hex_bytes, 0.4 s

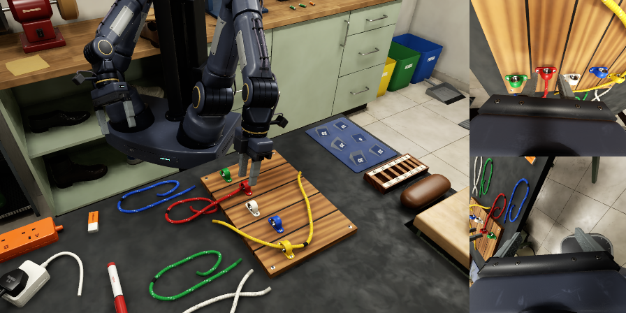R -352 601 872, 21 80 -56, -83 44 33, 110. L 25 637 690, -13 96 -25, 49 -16 -86, 40. Camera 1558, -1 64 77, 100 1 0

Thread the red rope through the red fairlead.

8008008008008008000008CE7DC8C38567CE801A1D
